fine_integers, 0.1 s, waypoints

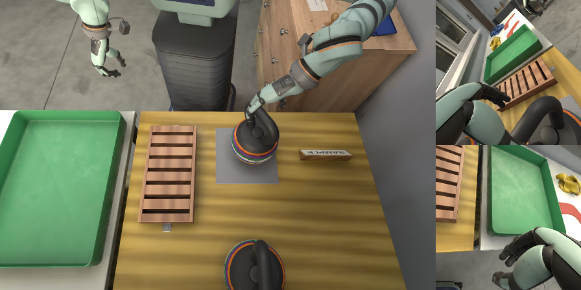R 418 -135 183, -34 23 -91, 75 -53 -41, 17, tips 13 24 104, 20 54 105, 5 54 105. L 522 297 238, -1 1 -100, -52 85 1, 77, tips 12 5 105, 20 -84 105, 5 -85 105. Base. Camera 855 227 715, -42 -6 -91, -17 98 2
41772,-13505,18331,-24471,-12685,2756,1727,1257,2442,10413,1959,5431,10528,520,5427,10496,52172,29659,23826,8513,-30196,-173,7693,1218,501,10466,2015,-8439,10544,506,-8466,10532,0,0,0

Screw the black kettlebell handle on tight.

41792,-13497,18337,-24441,-12727,2789,1717,1271,2434,10419,1909,5412,10430,518,5420,10499,51942,29814,23846,17745,-25919,-93,7743,1255,543,10448,2005,-8472,10537,510,-8465,10535,11,-2,-8
